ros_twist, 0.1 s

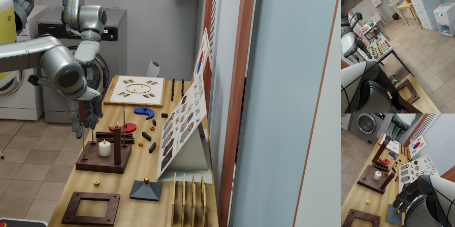R 482 -353 301, 1 0 -100, 27 96 1, 45, tips 14 20 134, 26 81 135, 7 81 135, -11 43 71. L 404 -75 311, 0 0 -100, 2 100 0, 7, tips 16 -34 134, 17 -66 136, 7 -49 68, -11 -47 61. Base. Camera 775 -1409 842, -5 91 -41, 100 8 4

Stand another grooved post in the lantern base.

right_twist: {linear: {x: 0.002, y: 0.005, z: 0.001}, angular: {x: 0.00, y: 0.00, z: 0.00}}
right_gripper: {position: 0.046}
right_thumb: {thumb_x: 0.000, thumb_y: 0.000, thumb_z: 0.000}
right_index: {index_x: 0.000, index_y: 0.000, index_z: 0.000}
right_middle: {middle_x: 0.000, middle_y: 0.000, middle_z: 0.000}
right_ring: {ring_x: 0.000, ring_y: 0.000, ring_z: 0.000}
left_twist: {linear: {x: -0.026, y: 0.025, z: -0.087}, angular: {x: -0.16, y: -0.17, z: 0.08}}
left_gripper: {position: 0.000}
left_thumb: {thumb_x: 0.000, thumb_y: 0.000, thumb_z: 0.000}
left_index: {index_x: 0.000, index_y: 0.000, index_z: 0.000}
left_middle: {middle_x: 0.000, middle_y: 0.000, middle_z: 0.000}
left_ring: {ring_x: 0.000, ring_y: 0.000, ring_z: 0.000}
cmd_vel: {linear: {x: 0.000, y: 0.000}, angular: {z: 0.00}}
